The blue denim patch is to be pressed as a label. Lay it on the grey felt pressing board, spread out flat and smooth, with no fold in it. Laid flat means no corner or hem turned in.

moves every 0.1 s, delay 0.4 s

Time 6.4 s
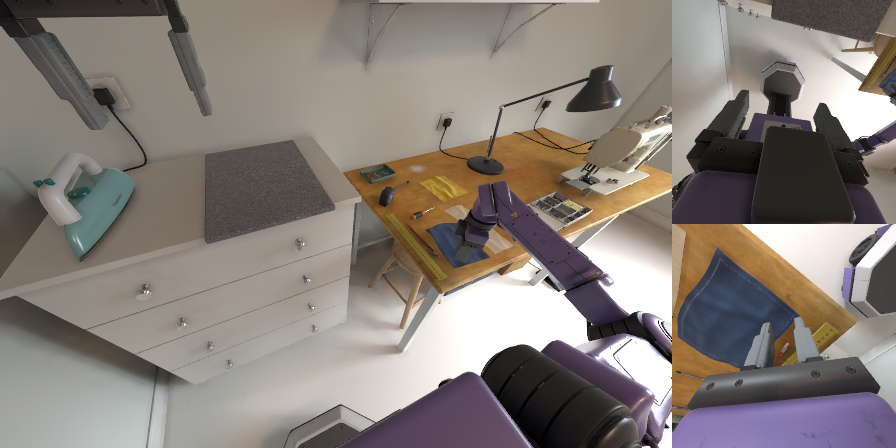C544 R596641357500600499461499408030e621598278 L450523316500600500592500538094e440512245

R500508500
hold
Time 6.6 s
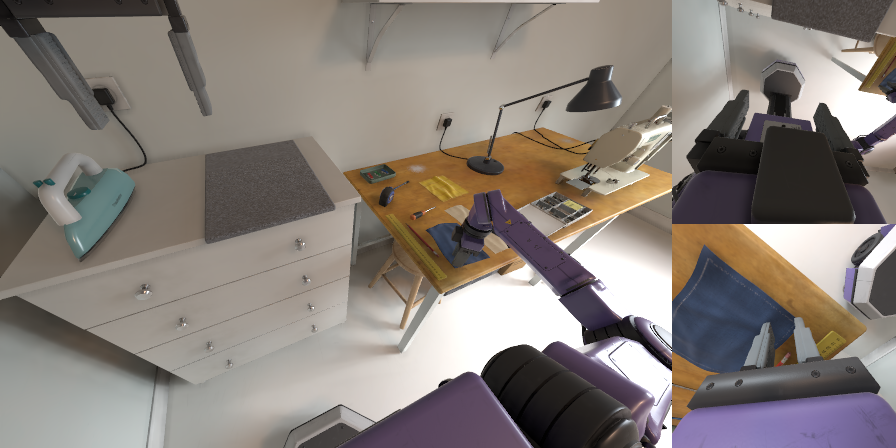C544 R596647357500600499462499408030e620600277 L450523316500600500592500538094e440512245

hold
R500508500500500500495
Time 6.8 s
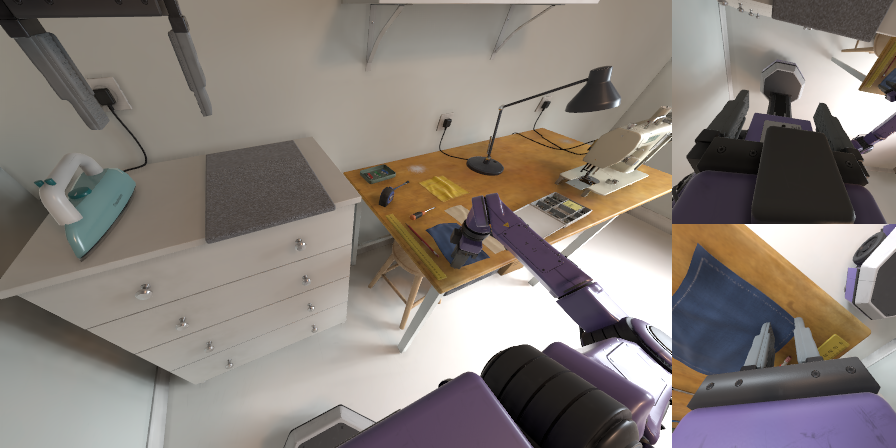C544 R597648358500600500461500408030e620601278 L450523316500600500592500538094e441512245

hold
hold
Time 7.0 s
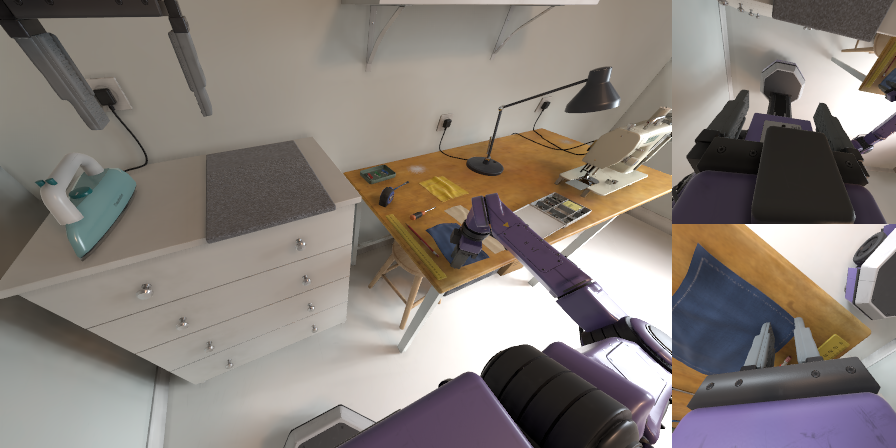C544 R597648358500600500461500408030e620601278 L450523316500600500592500538094e441512245

R501508500500501500495
hold
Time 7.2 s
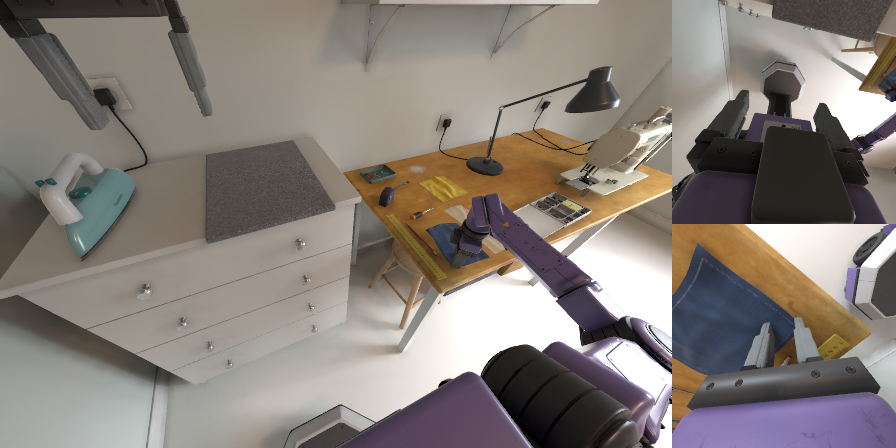C544 R597648358500600500462500408030e620601278 L450523316500600500592500538094e441512245

R501508500500500500495
hold
